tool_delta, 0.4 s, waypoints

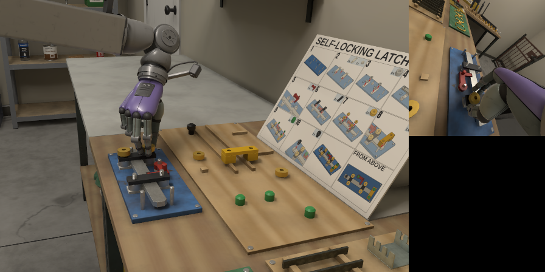R -109 329 810, -1 100 0, -27 0 -96, 30, tips 15 25 122, 24 70 123, 6 70 123, -8 31 78, -18 32 69. Base. Camera 376, 1 35 94, 100 -3 0

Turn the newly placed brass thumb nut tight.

R500500500500501396501t500500500i500500500m500500500r500500499l499500501 B500500500
